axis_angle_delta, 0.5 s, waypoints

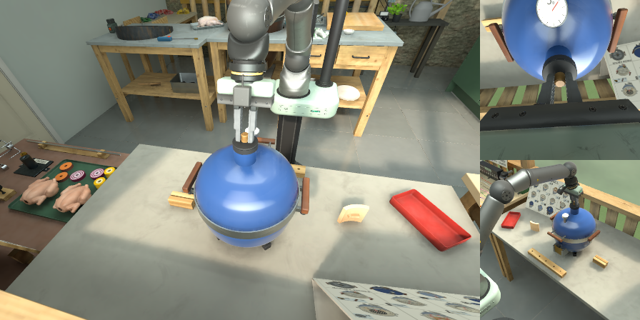R 725 -83 349, 26 0 -97, 1 100 0, 17. Base. Camera 1110 15 644, -70 -21 -68, -24 97 -4

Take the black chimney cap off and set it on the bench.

position: -0.2 -0.5 1.9; rotation: -0.11 -0.21 -0.97 0.3; gripper: 0.0
base: 0.0 0.0 0.0
